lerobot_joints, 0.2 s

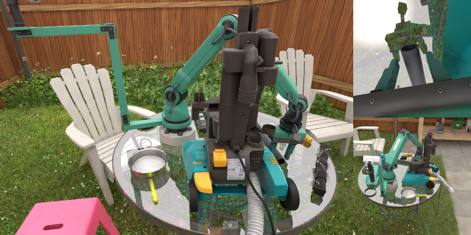R joints -48 35 104 46 63, 293 330 23, -7 -8 -99, -25 -96 9, 52. Camera 826 -182 502, -88 19 -43, 23 97 -4
{"j1.pos": -48.4, "j2.pos": 35.1, "j3.pos": 104.2, "j4.pos": 46.5, "j5.pos": 62.9, "grip.pos": 47}

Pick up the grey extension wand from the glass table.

{"j1.pos": -48.4, "j2.pos": 35.9, "j3.pos": 104.4, "j4.pos": 45.5, "j5.pos": 62.9, "grip.pos": 47}
